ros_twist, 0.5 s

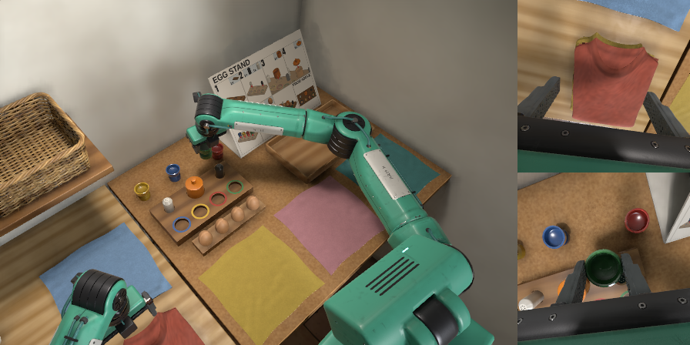R 799 -193 152, 32 -5 -95, -17 -98 0, 45. L 477 280 169, -1 0 -100, 0 -100 0, 110. Base. Camera 90 266 1070, 44 -43 -79, -69 -72 1

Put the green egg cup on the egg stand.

right_twist: {linear: {x: -0.191, y: -0.029, z: -0.018}, angular: {x: 0.00, y: 0.00, z: 0.00}}
right_gripper: {position: 0.038}
left_twist: {linear: {x: 0.000, y: 0.000, z: 0.000}, angular: {x: 0.00, y: 0.00, z: 0.00}}
left_gripper: {position: 0.110}
cmd_vel: {linear: {x: 0.000, y: 0.000}, angular: {z: 0.000}}
